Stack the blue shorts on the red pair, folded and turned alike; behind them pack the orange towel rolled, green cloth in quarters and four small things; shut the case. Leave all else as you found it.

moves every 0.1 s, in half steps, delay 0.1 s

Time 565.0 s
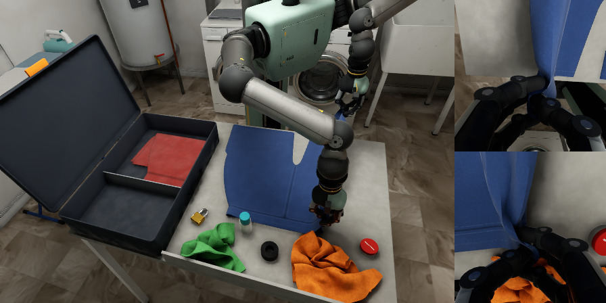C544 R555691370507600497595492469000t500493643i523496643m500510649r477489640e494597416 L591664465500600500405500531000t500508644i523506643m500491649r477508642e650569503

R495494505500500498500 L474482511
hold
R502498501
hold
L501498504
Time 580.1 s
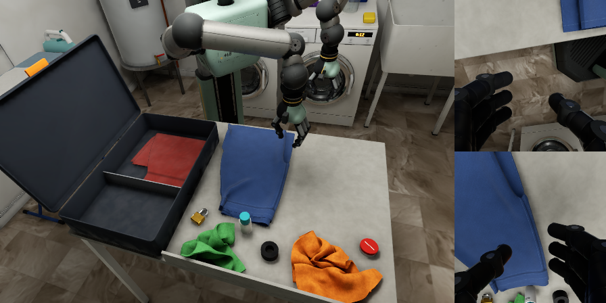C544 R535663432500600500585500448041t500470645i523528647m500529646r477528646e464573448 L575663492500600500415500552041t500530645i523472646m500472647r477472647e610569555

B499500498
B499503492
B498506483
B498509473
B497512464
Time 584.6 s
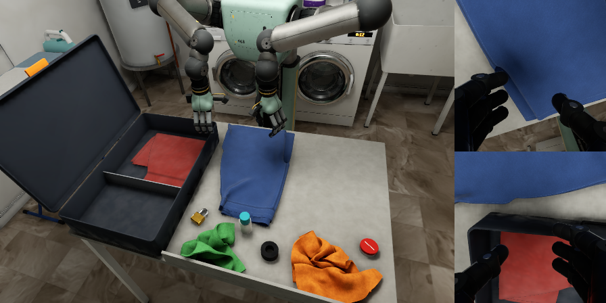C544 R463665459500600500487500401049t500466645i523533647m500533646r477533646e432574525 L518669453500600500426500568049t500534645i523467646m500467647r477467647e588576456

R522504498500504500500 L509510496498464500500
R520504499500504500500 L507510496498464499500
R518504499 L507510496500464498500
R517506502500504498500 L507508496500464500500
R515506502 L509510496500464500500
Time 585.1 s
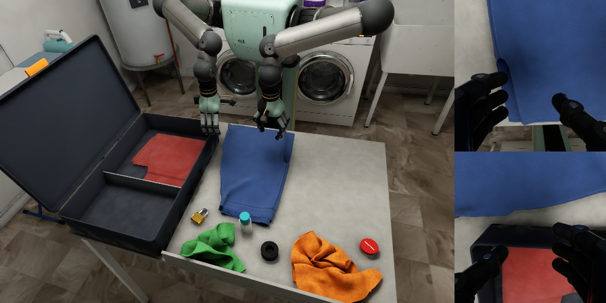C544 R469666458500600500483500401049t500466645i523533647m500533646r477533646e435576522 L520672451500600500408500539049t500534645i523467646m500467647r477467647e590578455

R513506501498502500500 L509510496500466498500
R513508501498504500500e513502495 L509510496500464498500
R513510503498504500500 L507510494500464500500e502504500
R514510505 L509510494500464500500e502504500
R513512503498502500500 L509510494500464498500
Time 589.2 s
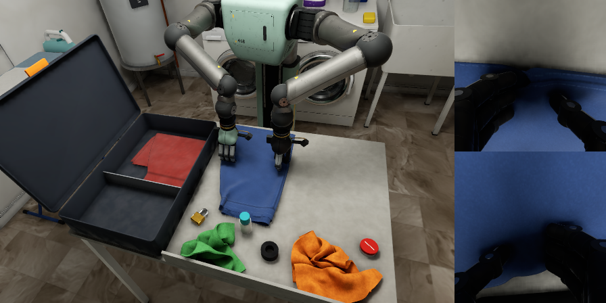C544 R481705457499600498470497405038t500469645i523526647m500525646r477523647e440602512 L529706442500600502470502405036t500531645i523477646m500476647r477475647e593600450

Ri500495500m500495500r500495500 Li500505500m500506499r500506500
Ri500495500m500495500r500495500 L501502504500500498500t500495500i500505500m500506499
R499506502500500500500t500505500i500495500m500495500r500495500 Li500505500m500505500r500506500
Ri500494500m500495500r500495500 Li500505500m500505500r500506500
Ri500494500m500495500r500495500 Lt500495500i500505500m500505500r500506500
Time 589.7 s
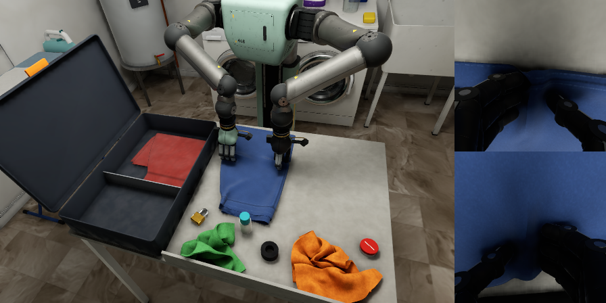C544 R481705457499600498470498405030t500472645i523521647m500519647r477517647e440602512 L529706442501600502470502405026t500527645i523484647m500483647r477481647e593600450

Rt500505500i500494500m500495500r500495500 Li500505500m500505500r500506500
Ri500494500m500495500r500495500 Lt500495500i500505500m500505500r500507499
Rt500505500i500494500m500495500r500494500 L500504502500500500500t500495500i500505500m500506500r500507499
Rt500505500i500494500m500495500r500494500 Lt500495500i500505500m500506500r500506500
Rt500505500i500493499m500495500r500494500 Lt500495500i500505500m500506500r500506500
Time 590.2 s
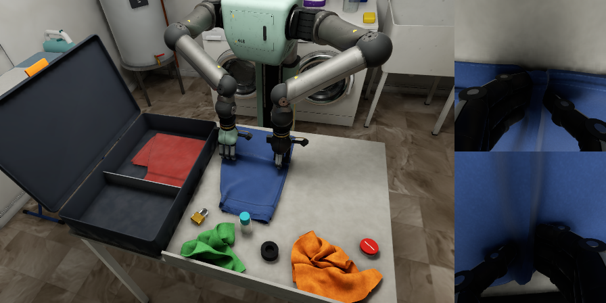C544 R481705457499600497470497405020t500475645i523515647m500513647r477511647e440602512 L529706442500600502470501404016t500523645i523491647m500489647r477488647e593600450

R497506505502500500500t500505500i500493499m500494500r500494499 Lt500495500i500505500m500507500r500506500
Rt500505500i500493499m500494500r500493499 Lt500499500i500506500m500507499r500507499
Rt500505500i500494500m500494500r500494500 Li500506499m500507499r500507499
Rt500501500i500494500m500493500r500495500 Lr500507499
Ri500494499m500493499 Lr500506499
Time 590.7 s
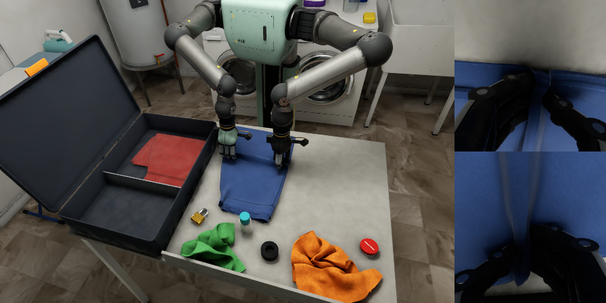C544 R481705457500600498470498405012t500478645i523508647m500508648r477504647e440602512 L529706442500600502470502405009t500522645i523497647m500495648r477494647e593600450

Ri500493499m500498499 Lt500488496i500506497m500507496r500506497
R499508504t500508498i500495498m500494498r500495498 Lt500478491i500510495m500512494r500510494
Rt500518493i500491495m500490495r500491495 Lt500471487i500513493m500515492r500513493
Rt500527488i500487493m500485493r500487493 Lt500473488
Rt500527487i500487493m500485492r500487493 Lt500475488r500510495
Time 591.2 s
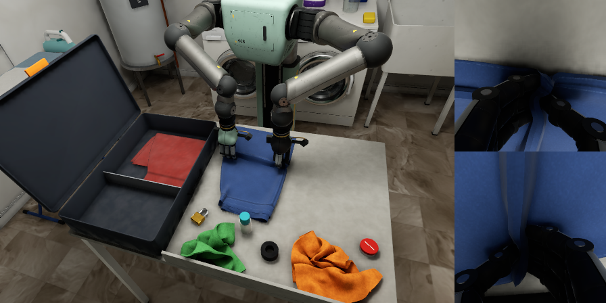C544 R481705457500600498470498405007t500481644i523503646m500505647r477499646e440602512 L529706442500600502470502405005t500519644i523503644m500496647r477499645e593600450

Rr500489494
hold
Rt500522490
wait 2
L503502503498500499500
R497504505504500499500 L503500503
R497502505 L503496503498500500500
R497498503 L503494503t500477489
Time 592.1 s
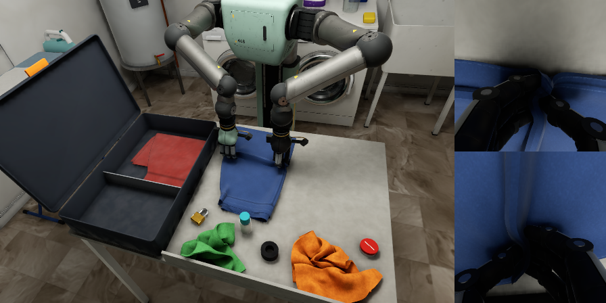C544 R481705457500600499470499405004t500484643i523502646m500506647r477497645e440603512 L529706442500600501470501405004t500517644i523503644m500495647r477500645e593600450

R497492505 L502488501e500490502
R497486505 L500484502
R497478505m500483492 L501476504498500499500
R499470502498500500500 L501468504496500499500
R499458502493500504500t500520490 L500456502492500502500
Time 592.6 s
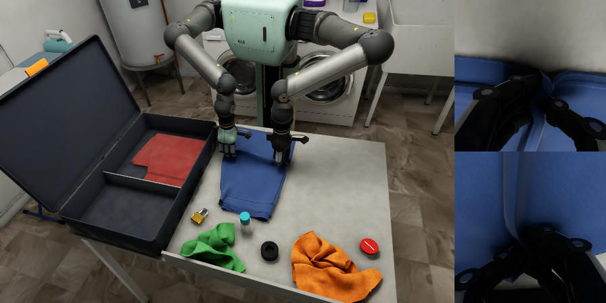C544 R481702457500600500470500405003t500486643i523500644m500507647r477496645e440601513 L529702442500600500470500405004t500516643i523504644m500494648r477500645e594598451

R499444502489498505500e490458511 L500444500490498502500r500509495
R499436502488498503500e489454513 L500436502488498503500
R496434501486500503500e491458513 L500434500486500503500
R496436501486500503500e489460515 L498436499486500503500
R495436497486500503500 L497434497486500503500
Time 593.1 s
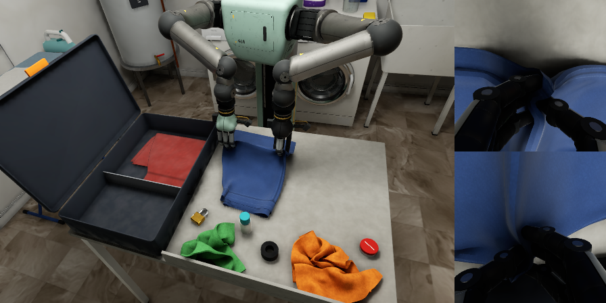C544 R481688457497599490471490405003t500487643i523500644m500507648r477496644e437591516 L529688442497599490470490405004t500516643i523504644m500494648r477500645e599592454

R495436497489500505500 L497436497488500503500e510462516
R497434497489500505500 L497436495486500503500e507454519
R495434497488500503500 L497436497486500503500e509460518
R495436497486500503500 L497434497486500503500e508466516
R495436497487500505500 L497434497488500503500e507458521
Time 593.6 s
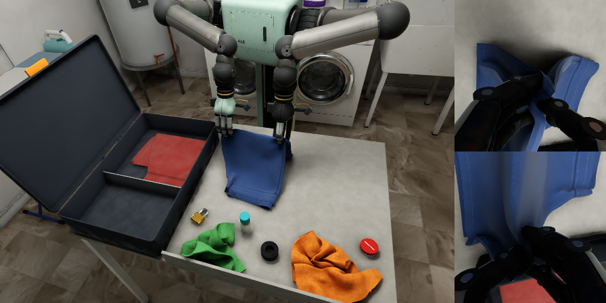C544 R480671455494598479471478407003t500487643i523500644m500507648r477495644e434580521 L528671440493597478471477407004t500516643i523504644m500494648r477501644e603582459

R495436497487500505500 L497436497488500503500e505460521
R495436497488500503500 L497436497486498503500e505468519
R495434497488500503500 L497436495486498503500e504462524
R493436498488500503500 L495436495488500503500e505460526
R493436498487498505500 L495434497488500503500e504468524
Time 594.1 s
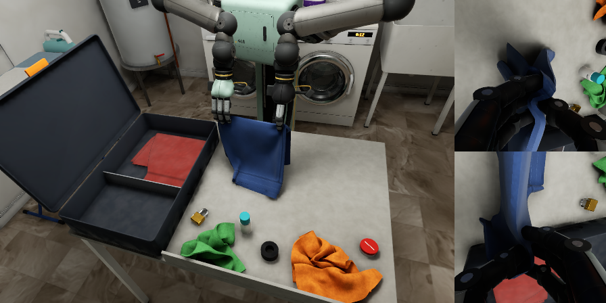C544 R479654453490594468472466410003t500487643i523499644m500507648r477495644e434570526 L527654438490594467472466410003t500516643i523504644m500494648r477500644e605572465

R493436496487498505500 L493434496486500503500e503476518
R493436496488500503500e505464521 L493436496486500503500e502478516
R492434494488500503500e512454530 L494436493486500503500
R491436496489500505500e512458530 L492436494488500503500
R491436496487500505500e506468525 L493436496488498503500
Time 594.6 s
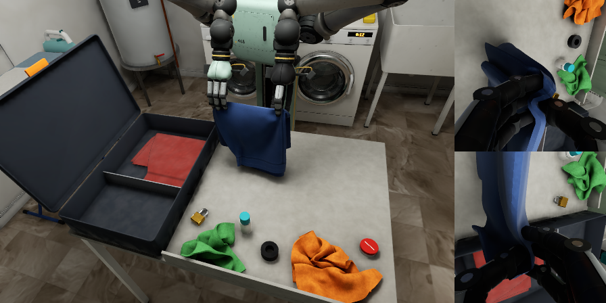C544 R477637451487589457473455415003t500487643i523499644m500507648r477495644e435560533 L525637436486589457473455415003t500516643i523504644m500494648r477501644e607565470

R490436494486500503500e504474522 L490436494486498503500e499466527
R488436493488500503500 L490434492486500503500e500464531
R488436495488500503500 L490434494486500503500e500472525
R490436494486500503500 L492436494486500503500e499478519
R490436492487500505500 L492436492486500503500
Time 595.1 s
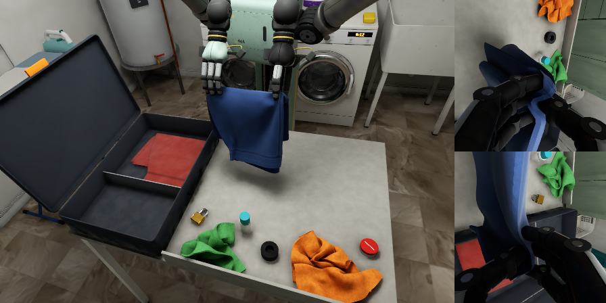C544 R475620449484584448475445420003t500487642i523499644m500507648r477495644e436552540 L523620434484583447475445420003t500516643i523504644m500494648r477500644e607557477

R493454496491500504500 L493454496490500502500
R496480501 L496480499
R496496501
hold
hold
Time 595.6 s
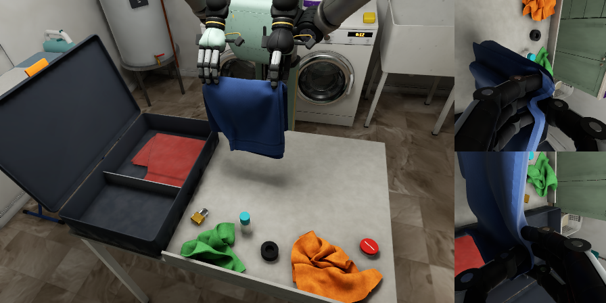C544 R473611447482580442476440424003t500487642i523499644m500507648r477495644e437549542 L521611432482580442476440424003t500516643i523504644m500494648r477501644e606554480

hold
hold
hold
hold
hold
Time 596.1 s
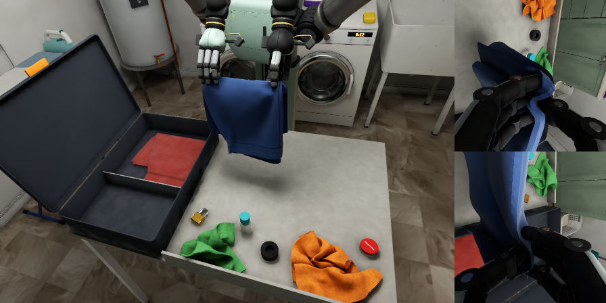C544 R473611447482580442476440424003t500487642i523499644m500507648r477495644e437549542 L521611432482580442476440424003t500516643i523504644m500494648r477501644e606554480

hold
hold
hold
hold
hold
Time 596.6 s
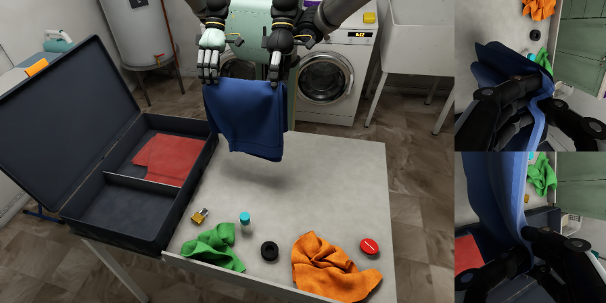C544 R473611447482580442476440424003t500487642i523499644m500507648r477495644e437549542 L521611432482580442476440424003t500516643i523504644m500494648r477501644e606554480

hold
hold
hold
hold
hold
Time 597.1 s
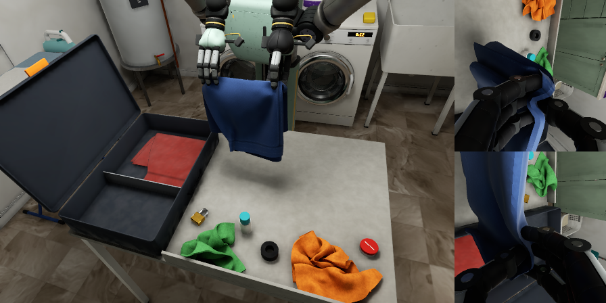C544 R473611447482580442476440424003t500487642i523499644m500507648r477495644e437549542 L521611432482580442476440424003t500516643i523504644m500494648r477501644e606554480

hold
hold
hold
hold
hold
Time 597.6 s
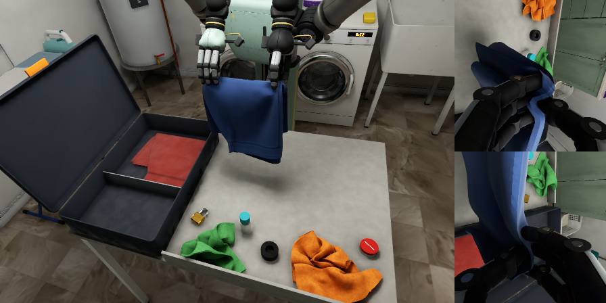C544 R473611447482580442476440424003t500487642i523499644m500507648r477495644e437549542 L521611432482580442476440424003t500516643i523504644m500494648r477501644e606554480

hold
hold
hold
hold
hold
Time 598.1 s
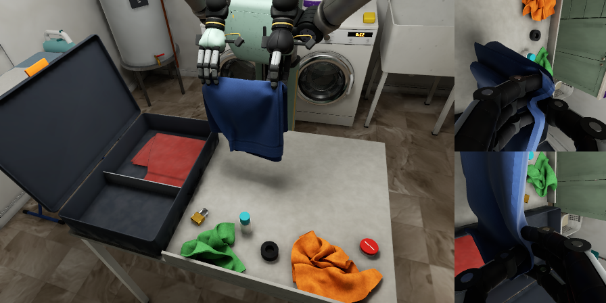C544 R473611447482580442476440424003t500487642i523499644m500507648r477495644e437549542 L521611432482580442476440424003t500516643i523504644m500494648r477501644e606554480

hold
hold
hold
R478496504500496500500 L480494503498498500500
R457492503500494500500 L459492502
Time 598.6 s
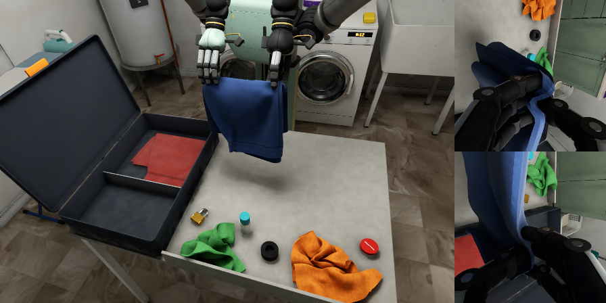C544 R473611447482580442476440424003t500487642i523499644m500507648r477495644e437549542 L521611432482580442476440424003t500516643i523504644m500494648r477501644e606554480

R445492502498494500500 L447490501498498500500
R445494502498494500500 L449492501498498500500
R449494503500494500500 L452492500496498501500
R453492502500494500500 L457492501e452482500
R453492502498494500500 L455492501497498503500e451482502
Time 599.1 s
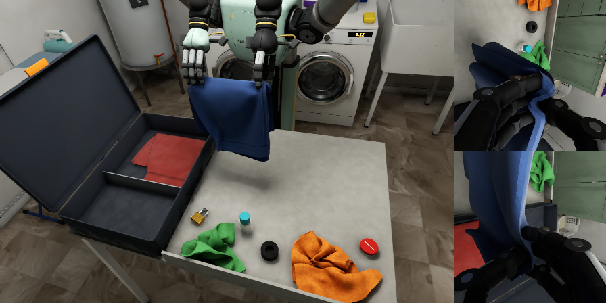C544 R461609446485579441480439423003t500487642i523499644m500507648r477495644e427551547 L509609431483579441477438425003t500516643i523504644m500494648r477501644e594549478

R449494503498494500500 L452494500
R447496501500492500500e468510521 L452494500498498500500
R447498501500492500500e470508520 L452494500498498500500
R449496501498494500500 L452496500496498501500e447482510
R449496501498494500500 L452496500e445478520
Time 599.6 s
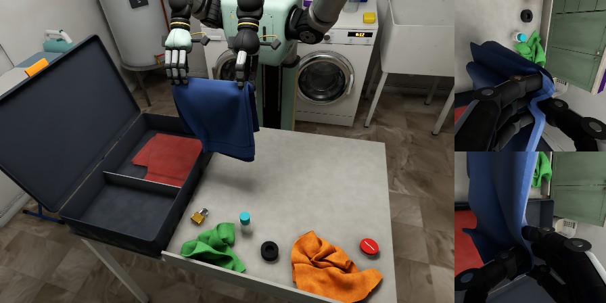C544 R448608445489579439485438423003t500487642i523500644m500507648r477495644e419554553 L496608431483578439478437426003t500516643i523504644m500494648r477500644e581545479

R449496501498494500500 L454494499496498501500e446484516
R449496501498494500500 L454494499e448492505
R449498501500492500500 L454496497499496502500e447498501
R451498500500492502500 L455498495499496502500
R450498498499494502500 L456498497496498501500
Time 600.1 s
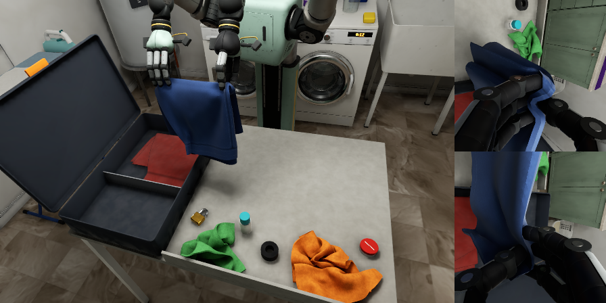C544 R435607445492578438489438423003t500487642i523500645m500507648r477495644e411557557 L483607430483576437480435427003t500516643i523504644m500494648r477500644e567541483

R450498498498494500500 L456498497496498501500
R449500501500494500500 L456498497
R449500501500494500500 L456498497
R451500500500494500500 L456498497500498500500
R451500500500494500500 L456500497500496500500
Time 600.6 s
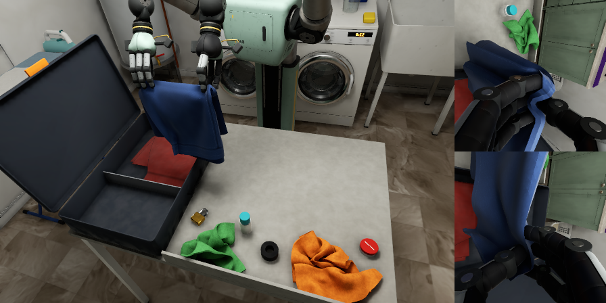C544 R422607444495578437494437422003t500487642i523501645m500507648r477495644e406560561 L470607429484575436481434427003t500516643i523504644m500494648r477500644e554542483

R451500500 L456500497
R449500501500496502500e493506504 L458500496
R451500500500494502500e494506501 L458500496499498502500
R452500498499494502500e494510500 L460500496
R450502498498494500500 L457500494498496500500
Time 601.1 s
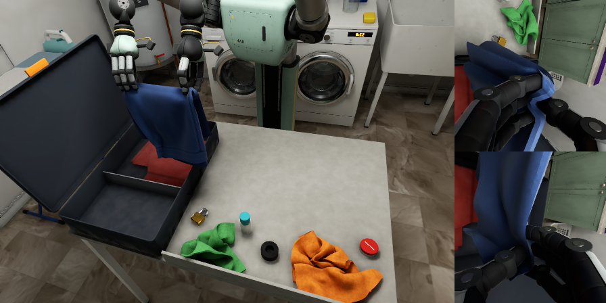C544 R409608443498578437497437422002t500487642i523501645m500507648r477495644e404563562 L456608428484576436482434427003t500516643i523504644m500494648r477500644e540544486

R450500498500494500500 L457500494
R448502499500494500500 L457502494
R450504498500494502500 L459502494
R452504498500494502500 L459504494498496500500
R454504497500494502500 L461504492
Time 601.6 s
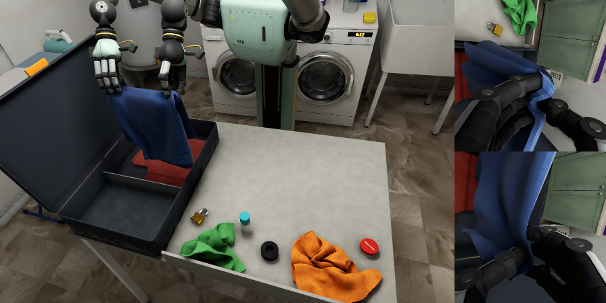C544 R395609442502578437501437422002t500487642i523502645m500507648r477494644e402565562 L443609427485575436483434427003t500516643i523504644m500494648r477500645e526549489

R451510496500492502500 L460510490500496500500
R457516493500490502500 L466516488
R467528492504492501500i500488494 L474526488502498501500
R478536495506496500500 L487536489502498501500
R487542497505498503500 L496542491502498500500
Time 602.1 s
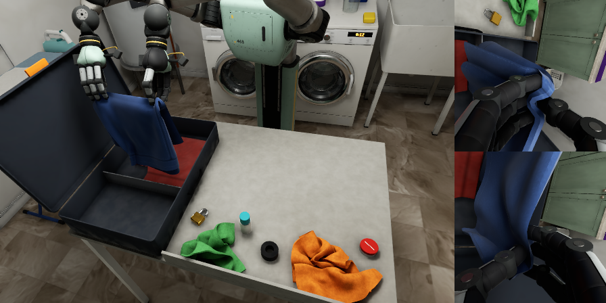C544 R384613440506579439507438421002t500487642i523502646m500507648r477494644e403569557 L431613425487576437484435426003t500516643i523504644m500494648r477500645e513558493

R491544498505498503500 L500544494502498500500
R492548502504496501500e498518484 L501546496
R492548502502496501500 L501546496502498501500
R494548501504498501500 L503548495
R496544501504498501500 L507542494502498500500
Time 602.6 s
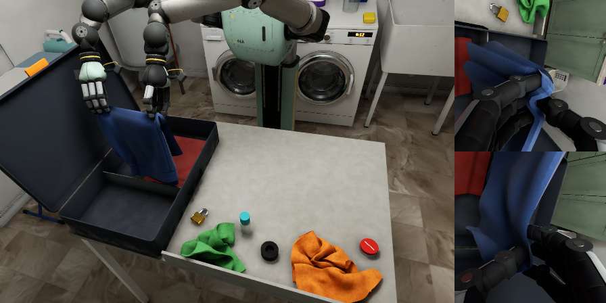C544 R381626439507581442509442419002t500487642i523503646m500507648r477494644e401573554 L429626424487578438484437424003t500516643i523504644m500494648r477500645e510564489

R500526500 L509526496
Rr500493496 L510508498
hold
hold
R499498504
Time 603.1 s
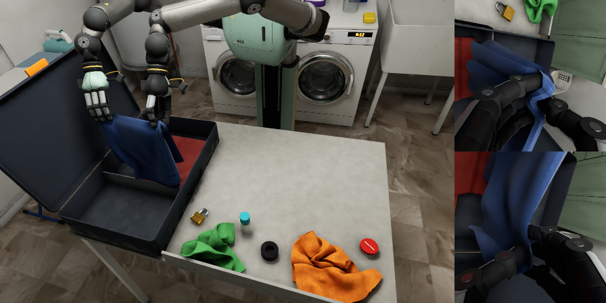C544 R381632438507582444509443418002t500487642i523503646m500507648r477494643e401576552 L428632424487578439484438423003t500516643i523504644m500494648r477500645e509566488

hold
hold
hold
hold
hold
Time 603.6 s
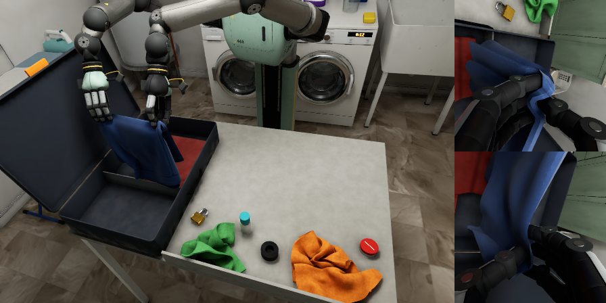C544 R381632438507582444509443418002t500487642i523503646m500507648r477494643e401576552 L428632424487579439484438423003t500516643i523504644m500494648r477500645e509567488

hold
hold
hold
hold
hold
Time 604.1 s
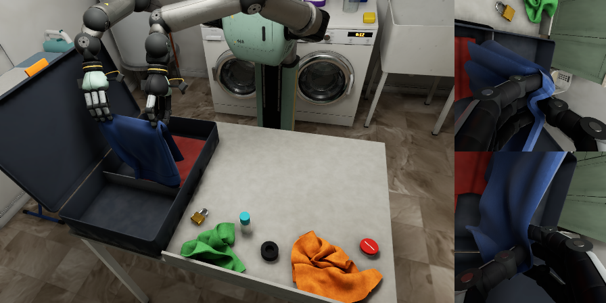C544 R381632438507582444509443418002t500487642i523503646m500507648r477494643e401576552 L428632424487579439484438423003t500516643i523504644m500494648r477500645e509567488

hold
hold
R502512510502500501500 L511512503502498500500
R503528518 L513526509504496499500
R504534522502500501500 L514534513504496499500
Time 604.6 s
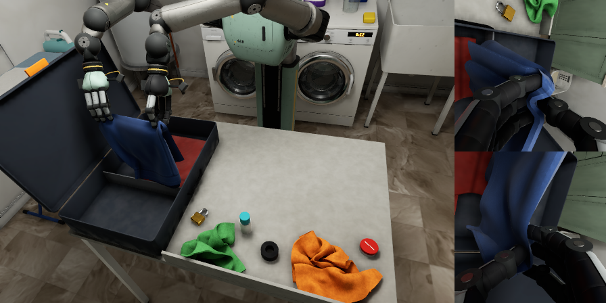C544 R381633439507583444509444418002t500487642i523503646m500507648r477494643e401576553 L429633424488579440483439423003t500516643i523504644m500494648r477500645e509567487

R504534524504500501500 L515532517504496499500
R505532526 L515530517504496501500
R505532526505500503500 L517530518504496501500
R505530528 L517530518506496499500
R506530530504500501500 L518528520506494499500
